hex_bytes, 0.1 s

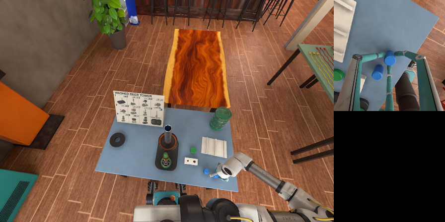R 348 1082 133, 0 100 -1, -24 -1 -97, 32, tips 0 -21 200, 20 12 200, -20 12 200. Base. Camera 1113, 0 85 53, 100 1 0

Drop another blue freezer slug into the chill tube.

800800800800800800E8E8008507E879A7C97D78667CA7DE800800800
